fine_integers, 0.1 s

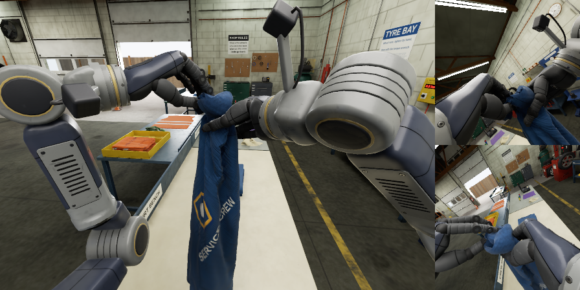R 471 55 633, 26 87 -42, 96 -29 0, 1, tips 14 36 124, 21 51 126, 2 52 126, -13 49 123, -28 88 110. L 478 67 682, 53 -63 -57, -37 44 -82, 1, tips 17 -38 124, 21 -55 127, 3 -51 125, -13 -51 123, -29 -53 110. Base. Head 6 23. Camera 127 9 738, 92 9 -39, 10 -100 0
47056,5535,63271,-17744,-13251,-11386,109,1433,3564,12421,2077,5128,12578,219,5219,12573,-1292,4859,12258,-2798,8781,10969,47813,6743,68157,-8710,23815,-12428,58,1702,-3754,12428,2126,-5515,12652,323,-5107,12534,-1297,-5133,12258,-2876,-5287,11019,0,0,0,989,4001

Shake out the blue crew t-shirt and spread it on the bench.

47035,5539,63269,-17736,-13249,-11382,0,2001,7288,10511,1895,2897,11475,510,4051,11994,-1234,4732,12122,-2770,8835,10980,47815,6761,68193,-8707,23812,-12435,5149,1494,-962,12413,2085,-8211,12597,372,-8097,12583,-1298,-8258,12268,-2885,-8272,11033,-9,14,0,988,4006
